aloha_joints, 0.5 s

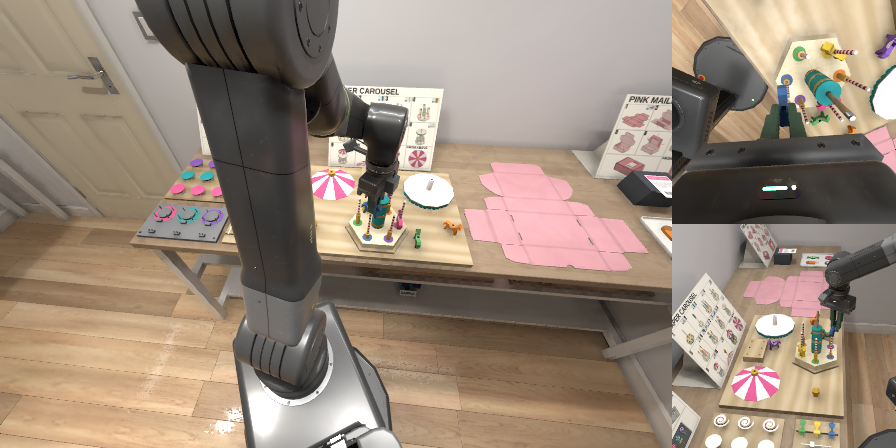R joints 42 19 103 0 58 106, 294 -299 196, 0 0 -100, 53 -85 0, 12. Torso joints 428. Camera -99 -31 685, 59 -24 -77, -38 -92 0
[0.736, 0.332, 1.790, 0.005, 1.017, 1.844, 0.11, 0.428]

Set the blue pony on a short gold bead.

[0.734, 0.362, 1.782, 0.005, 0.995, 1.845, 0.08, 0.428]
